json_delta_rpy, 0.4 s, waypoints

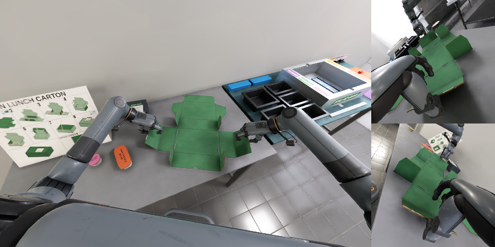R 511 -231 862, 1 17 -99, 5 98 17, 28, tips 17 15 108, 27 76 108, 6 44 75, -13 40 66. L 490 233 862, 1 -17 -99, -14 98 -17, 28, tips 17 -15 108, 27 -76 109, 6 -44 75, -13 -41 67. Base. Head 8 52. Camera 124 11 1446, 61 9 -79, 14 -99 0

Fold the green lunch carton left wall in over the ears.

{"right": {"position": {"x": 1.5, "y": -24.1, "z": -3.5}, "rotation": {"roll": 0.4, "pitch": 0.1, "yaw": 0.1}, "grip": 0.26, "thumb": {"thumb_x": 0.0, "thumb_y": 3.3, "thumb_z": -1.4}, "index": {"index_x": -0.3, "index_y": 0.1, "index_z": 0.0}, "middle": {"middle_x": 0.0, "middle_y": 0.4, "middle_z": -0.1}, "ring": {"ring_x": 0.0, "ring_y": -0.8, "ring_z": -0.2}}, "left": {"position": {"x": -0.6, "y": 25.3, "z": -2.0}, "rotation": {"roll": -0.5, "pitch": 0.0, "yaw": -0.1}, "grip": 0.28, "thumb": {"thumb_x": -0.1, "thumb_y": -1.5, "thumb_z": -0.5}, "index": {"index_x": -0.3, "index_y": 0.4, "index_z": -0.1}, "middle": {"middle_x": 0.0, "middle_y": 0.1, "middle_z": 0.4}, "ring": {"ring_x": 0.0, "ring_y": 0.7, "ring_z": -0.4}}}
